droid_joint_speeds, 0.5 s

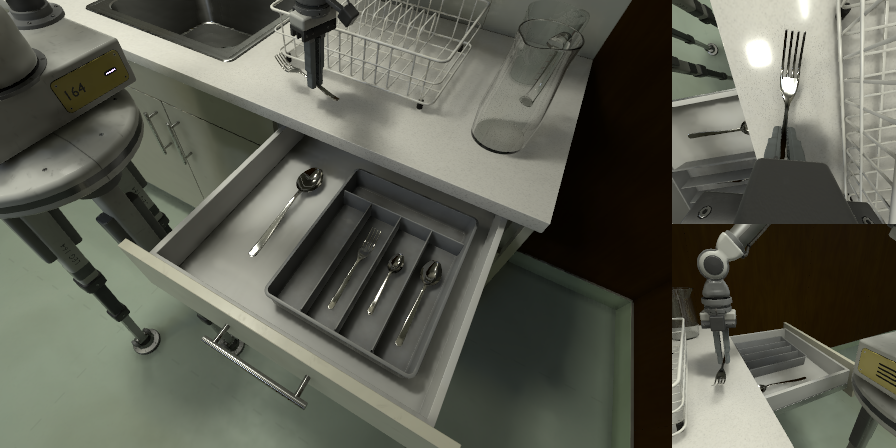R joints -24 52 39 99 -44 45 -79, 331 399 198, 0 0 -100, 27 96 0, 8. Torso joints 414. Camera 691 -163 618, -27 51 -82, 87 50 3

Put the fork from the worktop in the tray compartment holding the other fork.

[0.04, -0.03, -0.01, 0.02, 0.02, -0.01, 0.03, 1.00, 0.000]
